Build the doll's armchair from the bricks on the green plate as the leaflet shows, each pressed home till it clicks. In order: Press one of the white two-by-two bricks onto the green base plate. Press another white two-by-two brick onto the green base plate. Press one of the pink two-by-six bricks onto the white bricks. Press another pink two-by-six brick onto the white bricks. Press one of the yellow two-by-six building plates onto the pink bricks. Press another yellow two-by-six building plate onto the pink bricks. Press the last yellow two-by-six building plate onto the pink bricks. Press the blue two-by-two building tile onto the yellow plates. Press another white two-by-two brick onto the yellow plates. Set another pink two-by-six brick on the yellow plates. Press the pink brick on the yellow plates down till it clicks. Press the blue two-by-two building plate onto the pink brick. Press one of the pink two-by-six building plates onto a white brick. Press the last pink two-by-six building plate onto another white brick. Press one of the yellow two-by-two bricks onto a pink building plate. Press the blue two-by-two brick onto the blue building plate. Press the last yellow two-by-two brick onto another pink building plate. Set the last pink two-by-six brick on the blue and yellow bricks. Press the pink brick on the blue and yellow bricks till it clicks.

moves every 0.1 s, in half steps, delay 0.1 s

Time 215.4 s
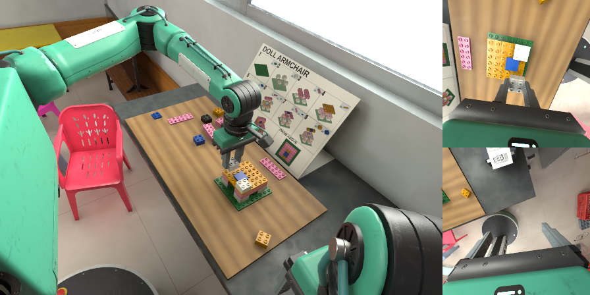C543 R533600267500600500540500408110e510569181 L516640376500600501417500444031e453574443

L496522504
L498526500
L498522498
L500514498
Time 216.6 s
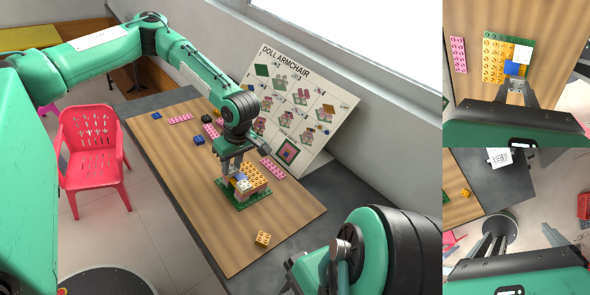C543 R533600267500600500540500408110e510569181 L517646376500600501417500444031e453578442

hold
L496502500
L498510500
L498516500
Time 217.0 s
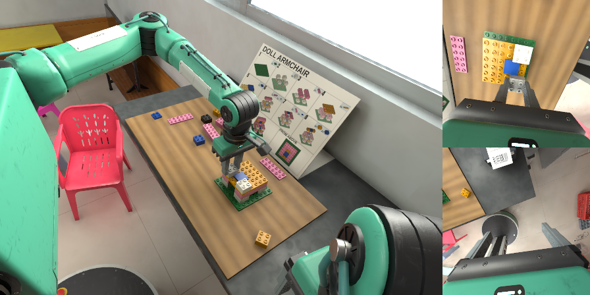C543 R533600267500600500540500408110e510569181 L517646376500600500417500444031e453578443

L498520500
L498522502
hold
hold
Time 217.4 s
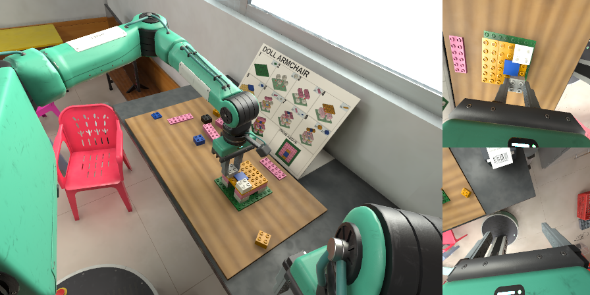C543 R533600267500600500540500408110e510568181 L517647376500600500417501444031e453579443

hold
L496510500
L496502500500500500510
L496500500500502500509
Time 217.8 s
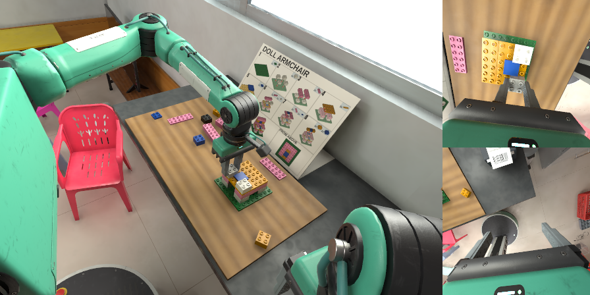C543 R533600267500600500540500408110e510569181 L517647376500600500417500444032e453579443

L498496500
L496494500500500500500
L496492500
L498478500
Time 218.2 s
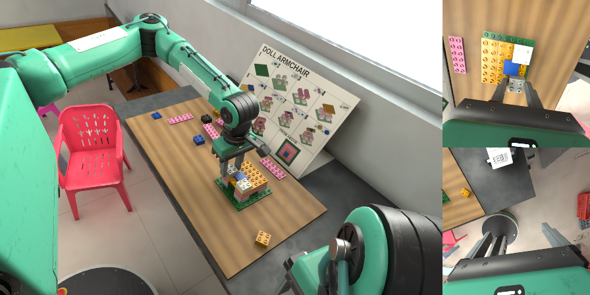C543 R533600267500600500540500408110e510569181 L516647376500600500417500444040e453579443

L498462504500500500508e498480500
L492452521500502500500e485472509
L485454541
L479480566500504500500
